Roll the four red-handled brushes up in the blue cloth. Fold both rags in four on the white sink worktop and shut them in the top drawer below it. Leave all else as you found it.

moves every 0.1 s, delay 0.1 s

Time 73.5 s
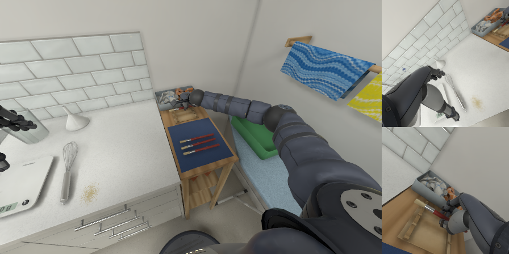C546 R491620406490596526468472590007t515535624i524557626m506558625r490543556l478542551e573574330 L402560294500600500535500406096t515512623i521394624m504394625r487393622l472396602e364549217 E480546

R505499484498500499500
R506500482497500499500
R506500481497500499500
R507501481497500499500
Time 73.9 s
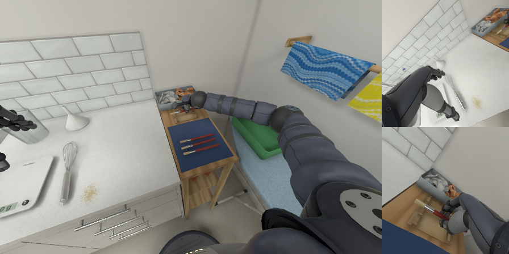C546 R493619398492597523467475591007t515535624i524557626m506558625r490543556l478542551e578573329 L402560294500600500535500406096t515512623i521394624m504394625r487393622l472396602e364549217 E480546

R507501480497500499500
R507501479497500499500
R507500478497500499500e512496496
R508500478497500499500e512495496
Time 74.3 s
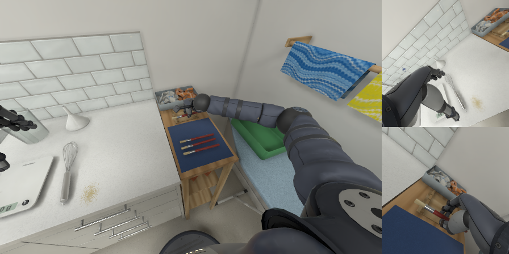C546 R497620389493598519467480592007t515535624i524557626m506558625r490543556l478542551e583573327 L402560294500600500535500406096t515512623i521394624m504394625r487393622l472396602e364549217 E480546

R508500477497500499500e513496495
R508501476497500499500
R508501476497500499500
R508500475496500499500
